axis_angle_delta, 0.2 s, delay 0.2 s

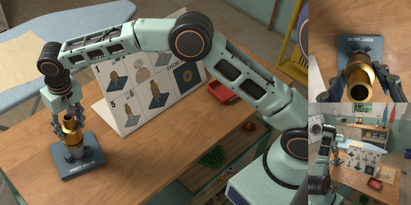R 532 390 154, 1 0 -100, -9 100 -1, 58. Base. Camera -191 638 1097, 52 -41 -75, -61 -79 1

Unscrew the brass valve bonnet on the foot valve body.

position: 0.1 -0.1 0.1; rotation: 0.00 0.00 -1.00 0.5; gripper: 7.6
